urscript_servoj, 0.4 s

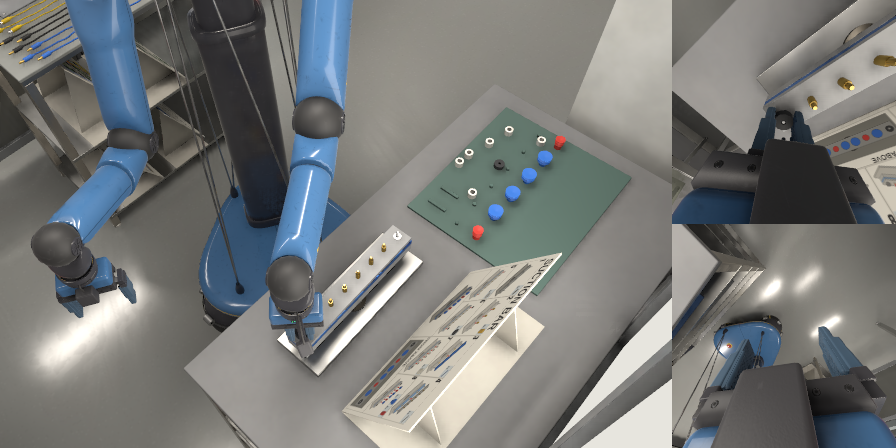R joints 24 9 105 0 -114 -24, 445 -378 135, 0 0 -100, 0 -100 0, 94. L joints -24 39 52 0 -91 -169, 605 -20 106, 0 0 -100, 23 97 0, 25. Torso joints 733. Base. Camera 1078 -38 1207, -53 12 -84, 27 96 -4
servoj([0.4192, 0.1560, 1.8282, 0.0019, -1.9828, -0.4185]) # right
rq_move(0) # right
servoj([-0.4198, 0.6818, 0.9107, 0.0042, -1.5919, -2.9493]) # left
rq_move(187) # left
set_torso([0.733])
set_base([0.000, 0.000, 0.0000])

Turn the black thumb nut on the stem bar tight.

servoj([-0.4202, 0.6812, 0.9130, 0.0042, -1.5926, -2.9058]) # left
rq_move(146) # left
set_base([0.000, 0.000, -0.0001])
